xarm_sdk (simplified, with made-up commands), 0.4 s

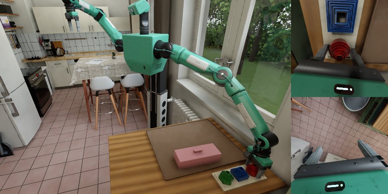R 397 -419 709, 0 0 -100, 0 100 0, 110. L 218 910 32, -1 0 -100, -68 -73 1, 69. Base. Camera 996 850 757, -66 -60 -45, -66 75 -2
right.set_servo_cartesian([396.7, -418.6, 709.0, 180.0, -0.1, -180.0])
right.set_gripper_position(850)
left.set_servo_cartesian([218.4, 909.7, 32.1, 179.7, 0.3, -42.8])
left.set_gripper_position(535)
base.move(0.0, 0.0, 0.0)

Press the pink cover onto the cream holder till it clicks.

right.set_servo_cartesian([396.8, -418.4, 709.0, 179.9, -0.1, -180.0])
left.set_servo_cartesian([219.8, 906.7, 54.7, 179.6, 0.3, -42.2])
